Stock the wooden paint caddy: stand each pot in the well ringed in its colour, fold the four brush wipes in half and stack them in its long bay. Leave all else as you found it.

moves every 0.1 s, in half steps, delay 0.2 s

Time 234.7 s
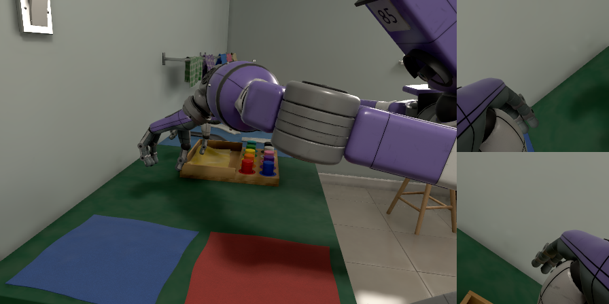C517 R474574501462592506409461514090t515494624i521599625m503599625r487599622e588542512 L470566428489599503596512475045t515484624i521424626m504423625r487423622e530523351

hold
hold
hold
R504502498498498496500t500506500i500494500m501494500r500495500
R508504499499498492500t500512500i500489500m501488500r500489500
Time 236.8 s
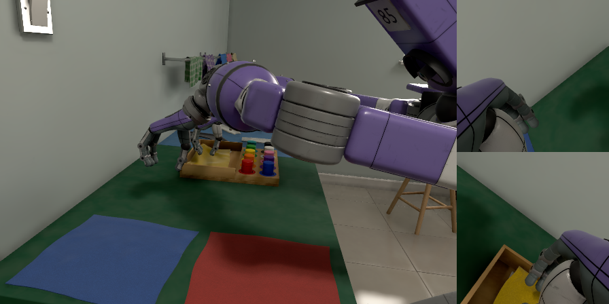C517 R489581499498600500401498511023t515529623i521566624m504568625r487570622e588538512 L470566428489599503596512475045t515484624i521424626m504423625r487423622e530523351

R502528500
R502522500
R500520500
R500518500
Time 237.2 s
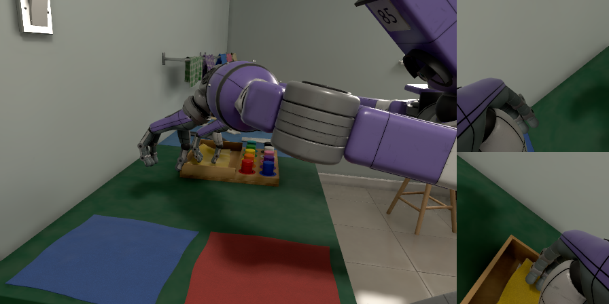C517 R489587499498600500401498511029t515525624i521569625m504569625r487570622e588540512 L470566428489599503596512475045t515484624i521424626m504423625r487423622e530523351

R500514500
R500510500
R500506500
hold
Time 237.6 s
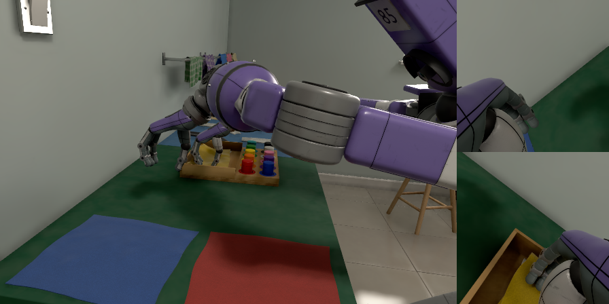C517 R490591499498600500401498511029t515525624i521569625m504569625r487570622e588541512 L470566428489599503596512475045t515484624i521424626m504423625r487423622e530523351

hold
R504504500
R506504499t499499500
R508504499
R510504499
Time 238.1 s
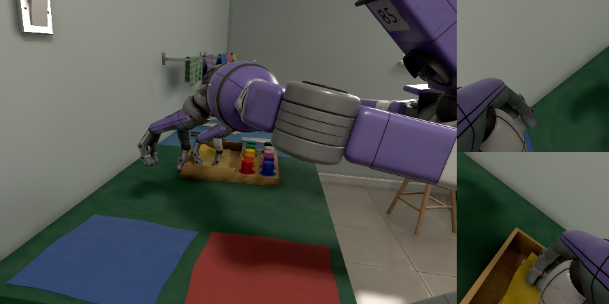C517 R490591499498600500401498511029t515525624i521569625m504569625r487570622e589542512 L470566428489599503596512475045t515484624i521424626m504423625r487423622e530523351

R512504499
R512504499500500498500t500497501
R510504499
R510504499
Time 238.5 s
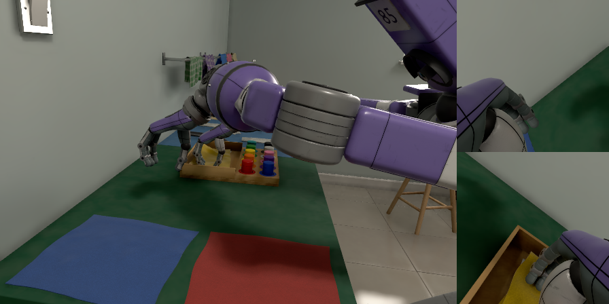C517 R492591499498600500401498511028t515526624i521569625m504569625r487570622e590542513 L470566428489599503596512475045t515484624i521424626m504423625r487423622e530523351

R510504501t501497501
R508504501
Rt501496500
hold
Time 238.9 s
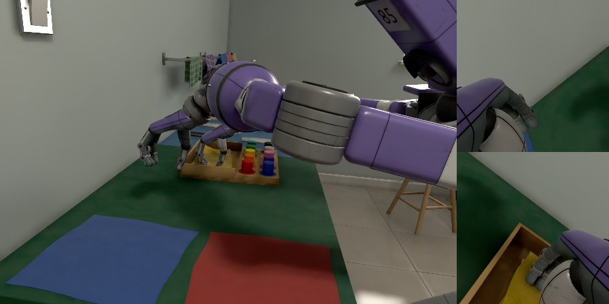C517 R493591499498600500401498511029t515525625i521569625m504569625r487570622e592542513 L470566428489599503596512475045t515484624i521424626m504423625r487423622e530523351

R502504500
hold
Rt500493501i499504500m500504500r500503500
R502498500t500486500i499511500m500509500r500509500
R500494498t500479499i499518499m500514500r500513500
R500488498t501474498i500522499m500516500r500515500
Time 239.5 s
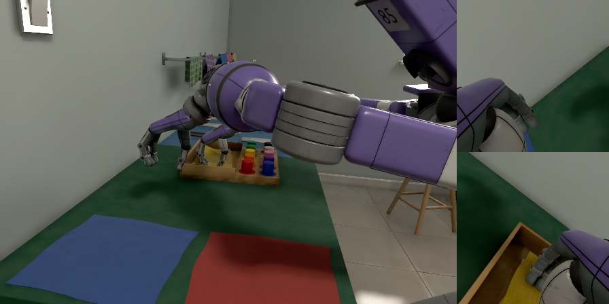C517 R494591499498600500401498511031t515524624i521569625m504570625r487571622e592541514 L470566428489599503596512475045t515484624i521424626m504423625r487423622e530523351

R500484498t500482499i501514500m500514500r500514500
R500482496502500502500t500496500i501505500
R499484490502500504500t499504501e506490503
R500490486501502508500e506494503
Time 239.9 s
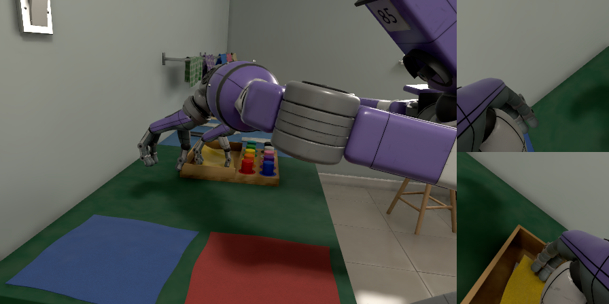C517 R494589499498600500401498511078t516497623i520593625m504588625r487588622e592541514 L470566428489599503596512475045t515484624i521424626m504423625r487423622e530523351

R500492482501502510500e508498503
R502496482501502512500e513500506
R502498482501502510500t500501500
R500498482501504510500
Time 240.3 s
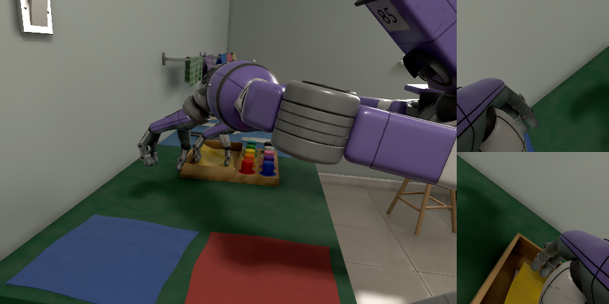C517 R494586496493600501401493512076t515501624i521592625m504592625r487592622e593540514 L470566428489599503596512475045t515484624i521424626m504423625r487423622e530523351

R500494484501502508500
R502498486501502508500
R501500490
R501500494500500504500
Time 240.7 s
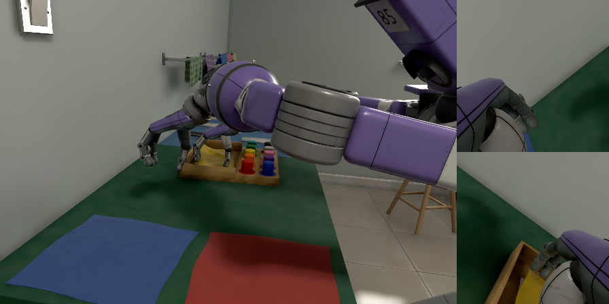C517 R494586493486599502402486514075t515502624i521592625m504592625r487592622e595540515 L470566428489599503596512475045t515484624i521424626m504423625r487423622e530523351

R498498498500500502500
R500500500
hold
hold
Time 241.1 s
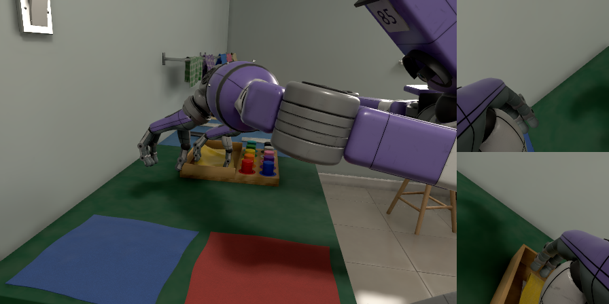C517 R494585491483599503403483514075t515502624i521592625m504592625r487592622e596541515 L470566428489599503596512475045t515484624i521424626m504423625r487423622e530523351

R498502502
R496506504
R493510505
R493510505
R495512506
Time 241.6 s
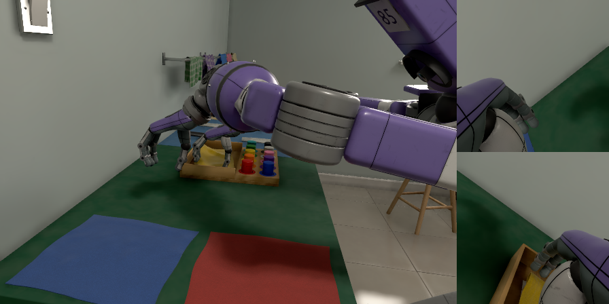C517 R493586492483599502402483514075t515502624i521592625m504592625r487592622e595541515 L470566428489599503596512475045t515484624i521424626m504423625r487423622e530523351

R498512502
R498512502
R500508500
R500508500
